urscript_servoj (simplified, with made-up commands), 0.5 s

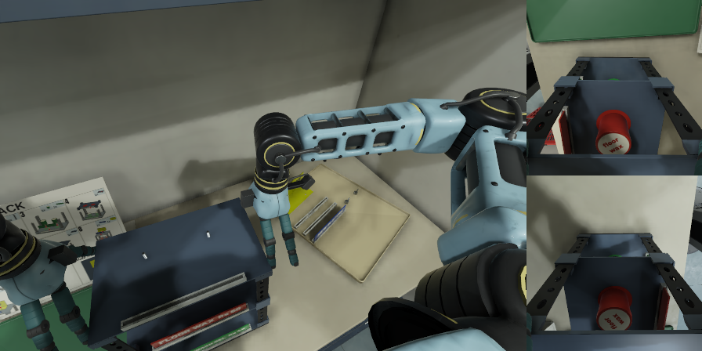R joints 101 67 -102 131 -87 81 73, 370 -200 1174, 2 8 -100, -99 16 0, 112, tips 19 -92 115, 19 95 112, -19 79 124, -19 -76 127. L joints 110 46 -113 114 -78 73 54, 425 141 1175, -1 -8 -100, 99 -16 0, 112, tips 19 92 115, 19 -92 115, -19 -77 126, -19 78 126. Torso joints 909. Base. Head -32 44. Camera 123 -43 1613, 61 -38 -70, -53 -85 0
right: servoj([1.7580, 1.1658, -1.7794, 2.2834, -1.5181, 1.4142, 1.2696])
right: rq_move(0)
right: set_thumb([0.019, -0.092, 0.115])
right: set_index([0.019, 0.095, 0.112])
right: set_middle([-0.019, 0.079, 0.124])
right: set_ring([-0.019, -0.076, 0.127])
left: servoj([1.9170, 0.8004, -1.9663, 1.9903, -1.3623, 1.2802, 0.9512])
left: rq_move(0)
left: set_thumb([0.019, 0.092, 0.115])
left: set_index([0.019, -0.092, 0.115])
left: set_middle([-0.019, -0.077, 0.126])
left: set_ring([-0.019, 0.078, 0.126])
set_torso([0.909])
set_base([0.000, 0.000, 0.0000])
set_head([-0.5569, 0.7703])

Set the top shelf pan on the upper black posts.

right: servoj([1.7969, 1.2640, -1.7464, 2.2993, -1.4659, 1.4762, 1.1906])
right: rq_move(44)
right: set_thumb([0.019, -0.054, 0.131])
right: set_index([0.019, 0.054, 0.131])
right: set_middle([-0.019, 0.054, 0.131])
right: set_ring([-0.019, -0.054, 0.131])
left: servoj([1.9551, 0.8622, -1.9490, 1.9965, -1.3291, 1.3340, 0.8989])
left: set_thumb([0.019, 0.091, 0.116])
left: set_middle([-0.019, -0.078, 0.126])
left: set_ring([-0.019, 0.077, 0.126])
set_base([0.000, 0.000, 0.0001])
